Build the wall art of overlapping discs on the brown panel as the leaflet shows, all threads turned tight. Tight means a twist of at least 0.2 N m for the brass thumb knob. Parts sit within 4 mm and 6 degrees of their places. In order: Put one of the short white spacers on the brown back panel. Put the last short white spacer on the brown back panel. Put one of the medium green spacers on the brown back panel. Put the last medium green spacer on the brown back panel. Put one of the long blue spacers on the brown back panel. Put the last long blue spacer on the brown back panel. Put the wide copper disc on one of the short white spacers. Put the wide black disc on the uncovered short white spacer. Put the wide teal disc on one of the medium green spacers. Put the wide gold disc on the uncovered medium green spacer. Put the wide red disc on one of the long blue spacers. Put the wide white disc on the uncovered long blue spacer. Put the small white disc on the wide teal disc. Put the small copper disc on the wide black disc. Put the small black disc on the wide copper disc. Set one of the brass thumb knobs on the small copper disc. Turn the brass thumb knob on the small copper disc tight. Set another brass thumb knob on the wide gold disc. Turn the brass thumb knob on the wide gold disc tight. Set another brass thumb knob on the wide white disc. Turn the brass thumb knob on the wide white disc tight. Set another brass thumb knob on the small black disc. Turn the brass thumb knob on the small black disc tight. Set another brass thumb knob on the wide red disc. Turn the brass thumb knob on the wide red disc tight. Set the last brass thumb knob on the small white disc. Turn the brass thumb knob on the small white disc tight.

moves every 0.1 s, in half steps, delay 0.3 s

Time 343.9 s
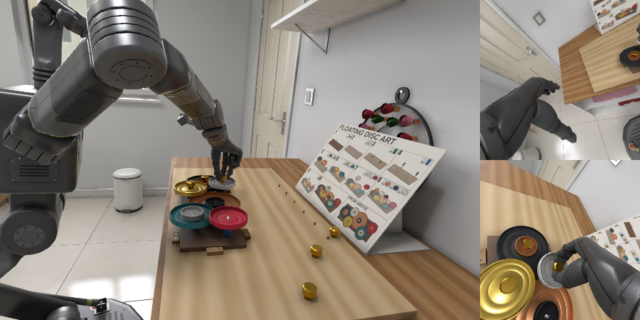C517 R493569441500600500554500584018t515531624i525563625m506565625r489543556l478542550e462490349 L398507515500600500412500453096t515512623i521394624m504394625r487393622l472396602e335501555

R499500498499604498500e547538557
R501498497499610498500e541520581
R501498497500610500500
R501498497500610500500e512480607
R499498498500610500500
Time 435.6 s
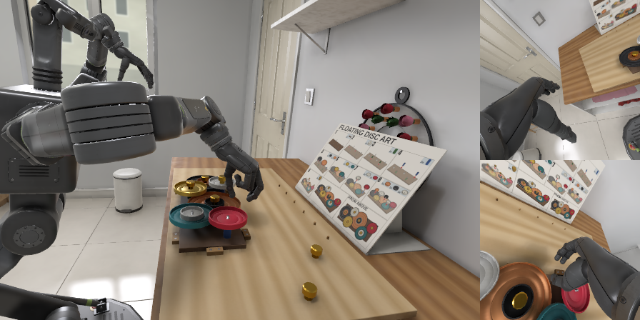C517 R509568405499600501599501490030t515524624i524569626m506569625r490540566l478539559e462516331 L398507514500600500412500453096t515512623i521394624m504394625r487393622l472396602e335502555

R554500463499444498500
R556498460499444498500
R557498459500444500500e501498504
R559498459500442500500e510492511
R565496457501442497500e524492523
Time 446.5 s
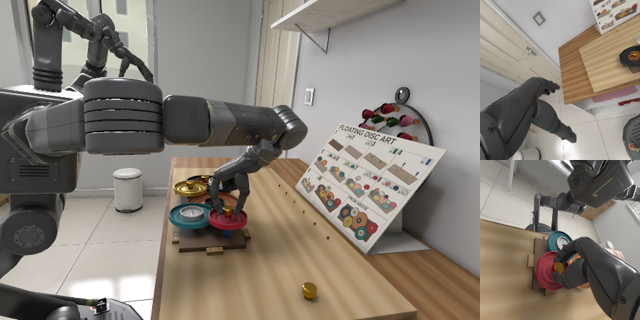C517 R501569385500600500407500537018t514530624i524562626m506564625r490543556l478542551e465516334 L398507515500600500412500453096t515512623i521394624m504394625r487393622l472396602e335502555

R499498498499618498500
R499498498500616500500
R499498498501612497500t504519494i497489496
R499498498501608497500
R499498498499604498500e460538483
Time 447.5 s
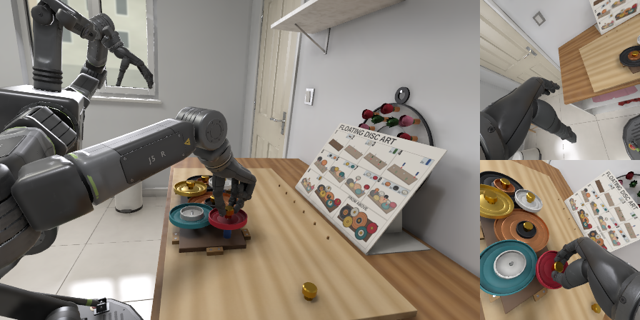C517 R500569385499600500571501571018t516531624i523564626m506564625r490543556l478542551e437539309 L398507514500600500412500453096t515512623i521394624m504394625r487393622l472396602e335502555

R500498500498612501500
R500498500498614501500e582426566
R500498500498614501500t500518494i498487496
R499498498497616499500e574428585
R499498498498616501500
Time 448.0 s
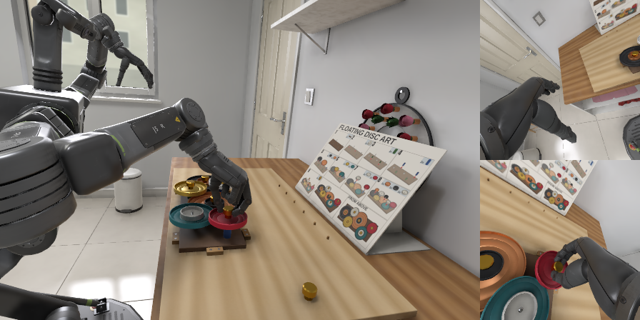C517 R500569385499600501599501484018t517531624i523564626m506564625r490543556l478542551e448530315 L398507514500600500412500453096t515512623i521394624m504394625r487393622l472396602e335502555

R499498498498618501500e551448581
R497498499498616501500t499520493m500492497e539450575
R497498499498616501500e526452565
R497498499500604500500e519468551
R497496499500560500500
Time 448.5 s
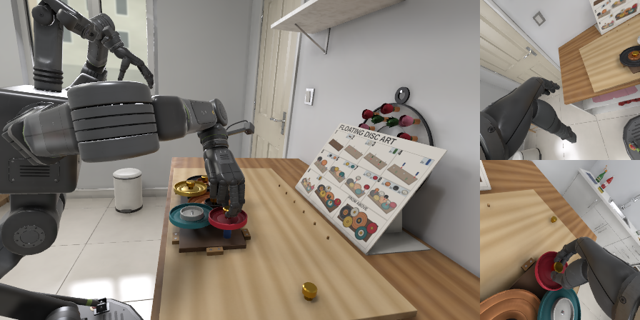C517 R501569385499600501538501407018t517530624i523563626m506563625r490543556l478542551e465514335 L398507515500600500412500453096t515512623i521394624m504394625r487393622l472396602e335502555

R497496499500522500500
hold
Ri499490496
R497496499500500500500
hold
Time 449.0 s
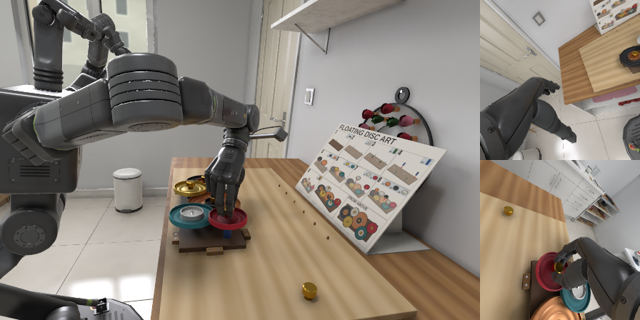C517 R501569385500600500470499404018t515529624i523562625m507563625r490543556l478542551e469507346 L398507515500600500412500453096t515512623i521394624m504394625r487393622l472396602e335502555

hold
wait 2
R498498501502492499500t501511497i499495498m500496498
R496498501502482499500t500501500i500500501m500499500
R496494500502462499500t500499500i500501500m500501500
R497494499502440499500t499498500i500501500m500501500
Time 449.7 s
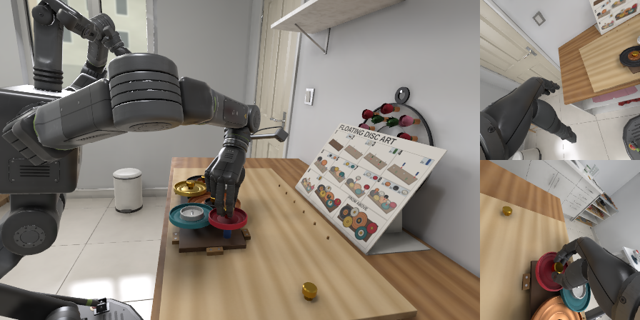C517 R501569385499600499470499405018t515529624i524562625m507563625r490543556l478542551e469507346 L398507515500600500412500453096t515512623i521394624m504394625r487393622l472396602e335502555

R498494501502416499500t499498500i500501499m500502500e478500463
R498496501500398500500t499498500i500502500m500503500
R497496499499390498500t499496500i500504500m500504500
R497498499499390498500t500497500e452538422
R498500501500388500500t500499500r500499502l500499501
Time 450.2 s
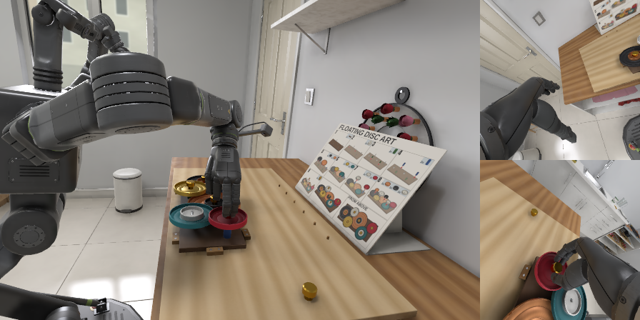C517 R501568385499600501519501402024t515526625i524565625m507566626r490543556l478542551e467507341 L398507514500600500412500453096t515512623i521394624m504394625r487393622l472396602e335502555

R498500501500390500500r500498504
R500498500500390500500r500499503l501498505
R499498498500390500500r500499506l500500504
R499498498500390500500i500501500r500499505l500499503
R499500498502394499500r500500504l500500502
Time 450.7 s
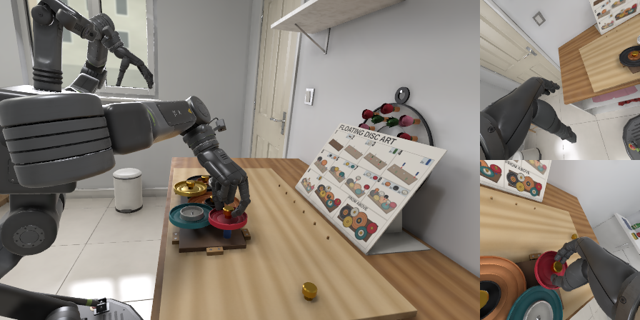C517 R500569385499600500592501461030t515524625i524568625m507569625r490541558l478541552e454519322 L398507514500600500412500453096t515512623i521394624m504394625r487393622l472396602e335502555

R502500499502396499500r500500502
R502500499503394501500r500500502l501500502
R502498499501394502500
R502498499501394502500l500500502
R501498502500392500500r500500501
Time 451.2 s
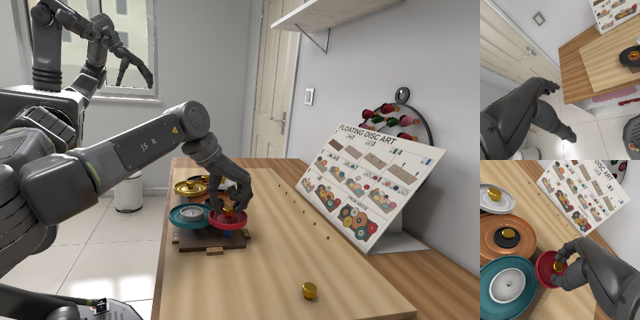C517 R500568385500600499585500553030t515524625i524569625m507569625r490541564l478540557e438539310 L397507514500600500412500453096t515512623i521394624m504394625r487393622l472396602e335502555

R501498502502390499500
R503498501502390499500l501499501
R503500501500390500500
R501498502500390500500
R499498503500388500500
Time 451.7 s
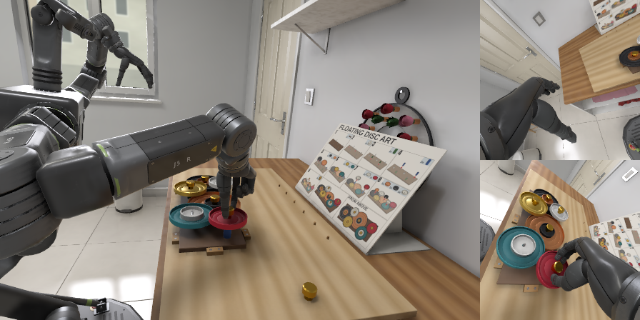C517 R500568385500600499506501600030t515524625i524569625m507569625r490541566l478540559e442534312 L398507514500600500412500453096t515512623i521394624m504394625r487393622l472396602e335502555

R501498502500388500500e568454573
R501498504498388501500
R499498503498390501500
R499500503498388501500e545478569
R498500501500388500500
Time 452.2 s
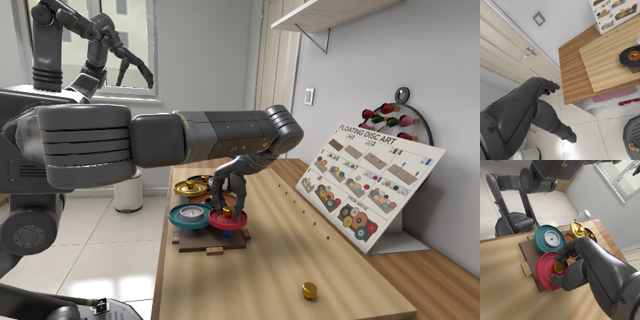C517 R501568385501600501421500561030t515524625i524569625m507569625r490541566l479539560e460521327 L398507514500600500412500453096t515512623i521394624m504394625r487393622l472396602e335502555

R500502500499388498500e522460554
R500502500499388498500e510448545
R498498501497390499500e503448537
R498498501497422499500
R498498501498462501500
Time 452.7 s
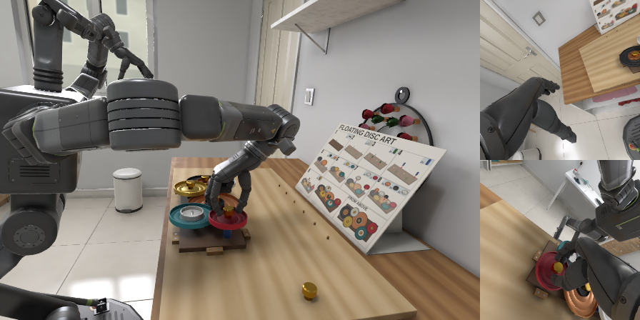C517 R501569385500600501405500467030t515524625i524569625m507569625r490541566l479539560e470514343 L398507514500600500412500453096t515512623i521394624m504394625r487393622l472396602e335502555

R499498498500492500500
hold
hold
hold
Rt500502500i500499500m500498500
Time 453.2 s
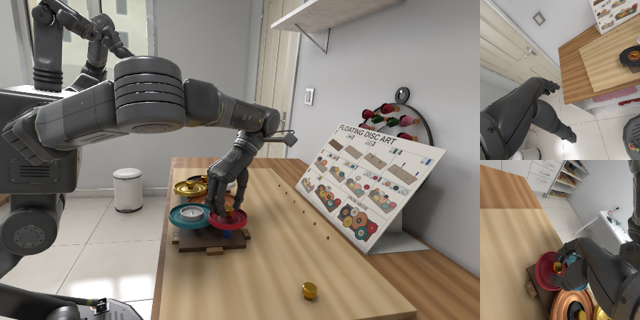C517 R501569385500600500429500429030t515524625i524569625m507569625r490541566l479539560e470508347 L398507515500600500412500453096t515512623i521394624m504394625r487393622l472396602e335502555

R498500501500502500500t500506500i500495500m500494500
R500500500500510500500t500506500
R500500500500522500500t500506500i500495500m500494500e501498502
R500500500500544500500t501500500i500495500m500499500
R500498500500564500500i500494500
R499500498500586500500t502509498i499497499m499495498r500500499l500500499e492510479
R500500500502600499500t502517495i498495498m499491497r500500497l500500497
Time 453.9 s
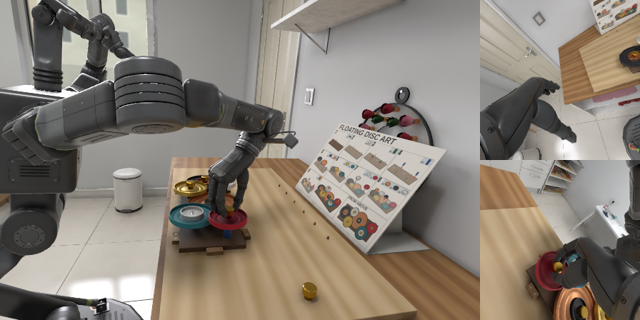C517 R501569385500600500422500437021t514528625i524565626m507564626r490541566l479539560e471508347 L398507514500600500412500453096t515512623i521394624m504394625r487393622l472396602e335502555

R500498500502608499500t501518495m499491497e478532446
R497498499500610500500t501516496i499494498r500500497l501500497e471546434
R497498499500610500500i499493498r500500497l501501497
R497498499500610500500t501516495m500491496e450546423
R497498499500608500500t501518494i498492497m500490496r500500497l500500498
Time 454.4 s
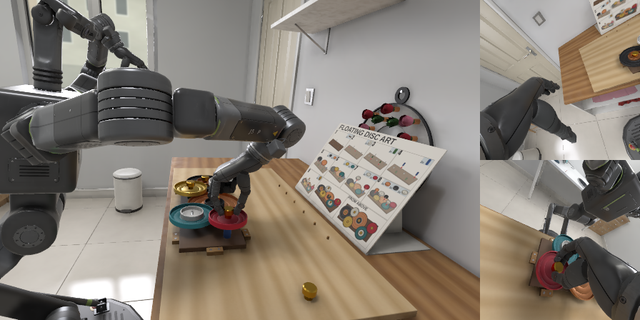C517 R501569385500600500401500515019t515530624i524563626m506563626r490540563l479539557e468512341 L398507514500600500412500453096t515512623i521394624m504394625r487393622l472396602e335502555

R497498499500610500500t501520493i498491497m500489495r500500497l500500498
R498498501500608500500t502521493l500500498
R498498501500608500500t502520493r500501497l500501498
R498498501499610498500
R498498501499610498500t502518495i499492498m500489496l500501499
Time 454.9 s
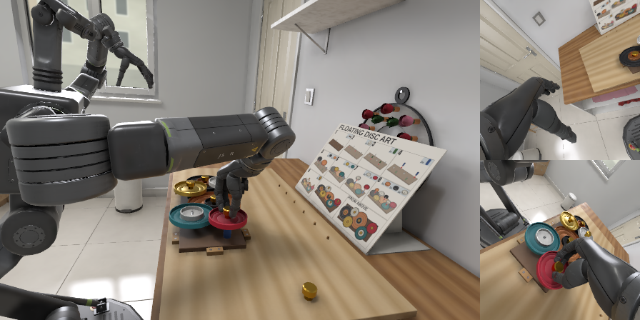C517 R501569385500600499457500590018t514530624i524563625m506564626r491540559l479539553e455524322 L398507514500600500412500453096t515512623i521394624m504394625r487393622l472396602e335502555

R498498501500608500500t502520493i498491497m500488495r499501499l500501499
R498498501500606500500e461532482
R498498501500604500500m499488495r499501499l500501499
R498498501497604499500r500501499
R500498500498604501500
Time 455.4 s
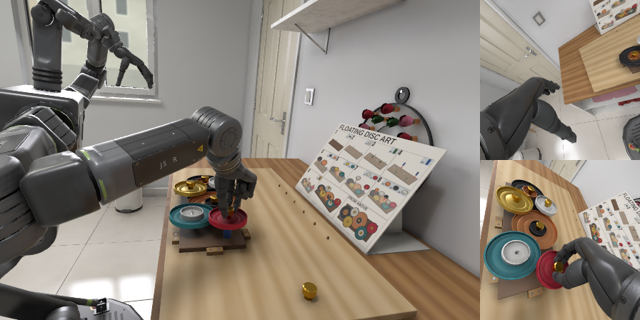C517 R500570385499600500549500587018t514531624i524563625m507564626r490542557l478541551e439537310 L398507514500600500412500453096t515512623i521394624m504394625r487393622l472396602e335502555

R500498500498606501500
R500498500498606501500
R500498500498610501500e575438551
R500498500498610501500e582428566
R500496500498610501500e579422575
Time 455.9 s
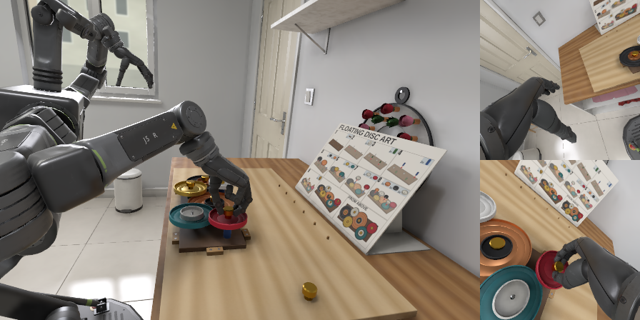C517 R500570385499600501599501514018t514531624i524564625m506564626r490543556l478542551e440536310 L398507514500600500412500453096t515512623i521394624m504394625r487393622l472396602e335502555

R500496500498610501500t502518494
R499496498498612501500t501514496i499492498m500491496e563442583
R499496498500610500500t501516495m500490496
R497496499500610500500t501519494i499491497m500489496e539456571
R498498501500610500500t501521493i498491497e529454566
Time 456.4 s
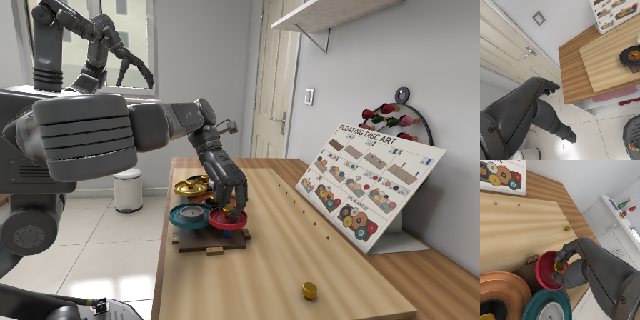C517 R501570385500600501567501426018t514530624i524563625m506564626r490543556l478542551e459519327 L398507515500600500412500453096t515512623i521394624m504394625r487393622l472396602e335502555

R497496499498608501500e521460556
R497496499500578500500m499489495
R497496499500536500500
Rt502519494
Rt501515496i499494498m500492497
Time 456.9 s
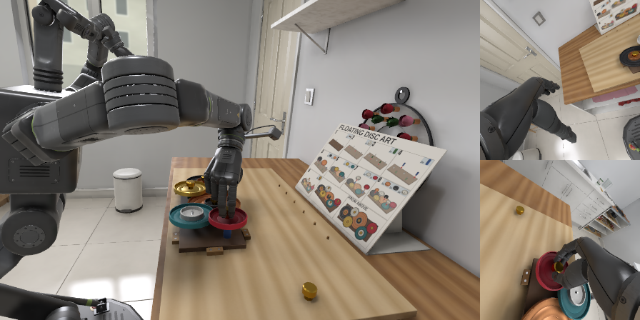C517 R501569385500600500478500402018t514530624i524563625m507563626r490543556l478542551e469508344 L398507515500600500412500453096t515512623i521394624m504394625r487393622l472396602e335502555

Rt501517495i499493498m500491496
Rt501512497i499495499m500494498
R498496501500492500500t500503499i500499499m500498499
R498496501500480500500t500499500i500501500m500501500
R498494501502460499500t500499500i500501500m500501500e489490487
R497492499502436499500t499498500i499502500m500502500
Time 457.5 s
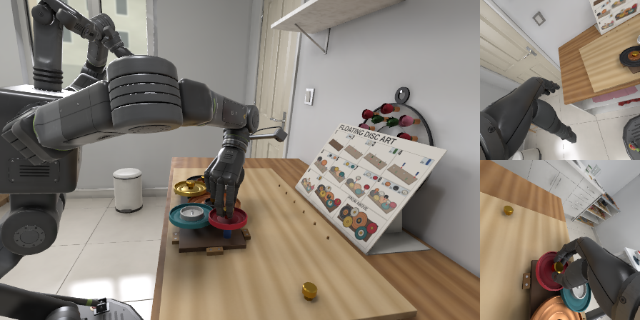C517 R501570385500600500471500404019t514529625i524563625m506563626r490543556l478542551e469508346 L398507514500600500412500453096t515512623i521394624m504394625r487393622l472396602e335502555

R497494499500412500500t499498500i499502500m500502500
R498498501500398500500t500496500i500504500m500504500r500499502l500499501
R498498501500392500500i500504500r500497503l501498505e460524434
R497498499500390500500t501498500i500502500r500498506l500499504
R497498499500388500500m500501499r500499504l501498504
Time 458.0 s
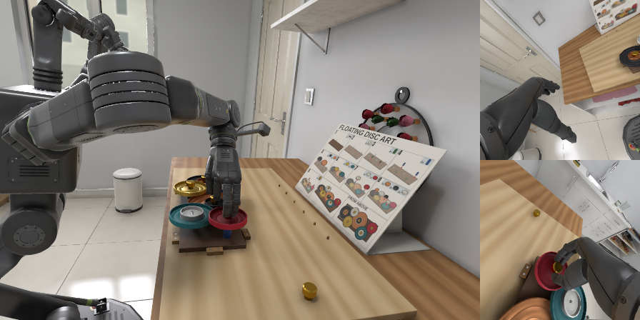C517 R501569385500600500523501403025t514526625i523566625m506566626r490543556l478542551e466507341 L398507515500600500412500453096t515512623i521394624m504394625r487393622l472396602e335502555

R498500501500388500500r500500503l500499504e438594414
R499498498499388498500r500500502l501499504
R500498496499392498500r500500502
R499498498502392499500r500500502
R500500500501394502500r500500502l500500501
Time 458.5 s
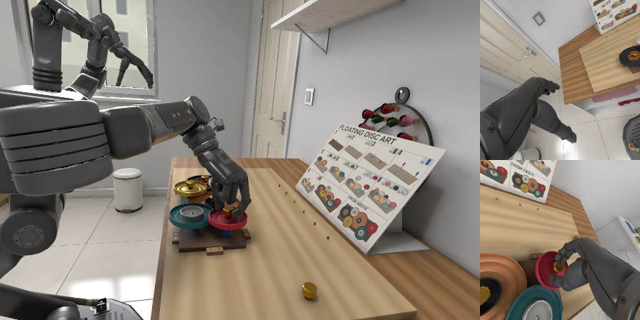C517 R500569386499600500594501465030t515524625i523569625m506569625r490540562l478539557e454521321 L398507514500600500412500453096t515512623i521394624m504394625r487393622l472396602e335502555

R500500500500396500500r500500502
R502498499502396499500r500500502e478528493
R502498499503394501500
R503498501503392501500
R501500502501392502500
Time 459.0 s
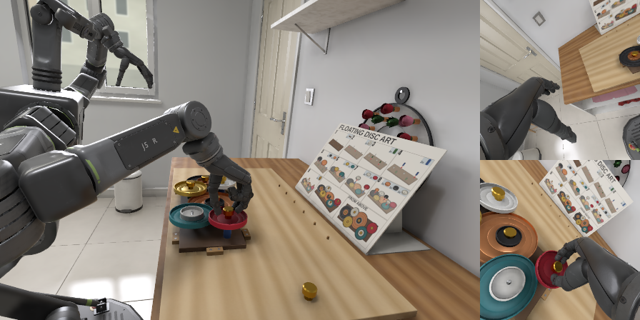C517 R500569385500600498583501556030t515524625i523569625m506569625r490540565l479539559e438538310 L398507514500600500412500453096t515512623i521394624m504394625r487393622l472396602e335502555

R503498501501390502500
R503498501500390500500
R501498502502390499500
R501498502500388500500
R501498504500390500500e571446570
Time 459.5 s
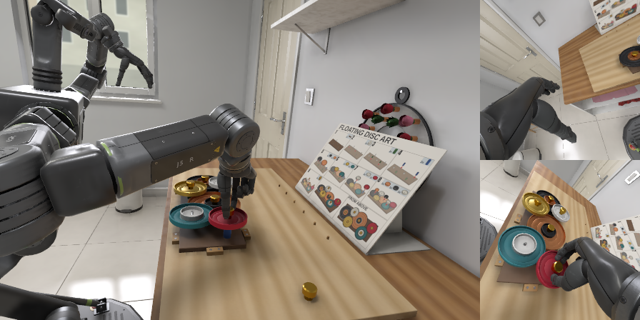C517 R501568385500600499503501600030t515524625i523569625m506569625r490540566l479539559e443533312 L398507514500600500412500453096t515512623i521394624m504394625r487393622l472396602e335502555

R501498504500388500500
R501498502500388500500
R499500503498388501500e553474574
R499498503497388499500
R498500501497390499500e532476558
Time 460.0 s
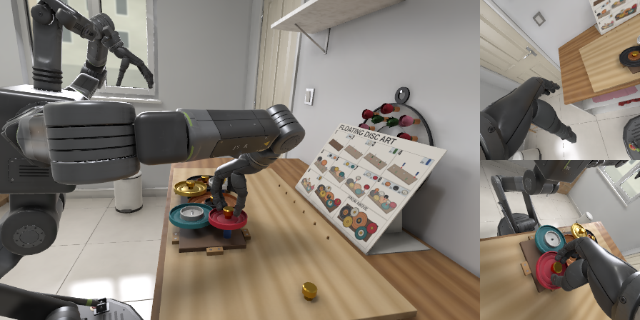C517 R501568385500600501418500558030t515524625i523569625m506569625r490540566l479539559e460520328 L398507514500600500412500453096t515512623i521394624m504394625r487393622l472396602e335501555

R500502500499390498500e522460554
R500502500500388500500e510450545
R497498499498392501500e502452533
R497498499498428501500
hold
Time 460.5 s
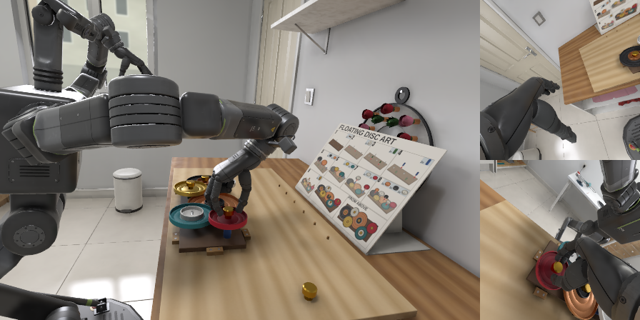C517 R501569385500600501407501464030t515524625i523569625m506569625r490540566l479539559e470513343 L398507514500600500412500453096t515512623i521394624m504394625r487393622l472396602e335502555

hold
hold
hold
R498498501
Rt500503500i500498500m500498500
